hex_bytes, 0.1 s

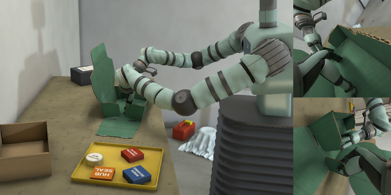R -87 482 1441, -58 81 11, -19 0 -98, 0, tips 10 32 104, 17 42 105, 4 43 104. L -63 525 1333, -13 99 4, -11 3 -99, 81, tips 10 12 102, 17 -87 105, 2 -87 104. Base. Camera 537, 1 34 94, 100 -4 0

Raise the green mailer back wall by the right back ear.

8268017FF8087E67FCFFF8008008008008008008008008008008008008008008001D2800800800800800800800800800800800800
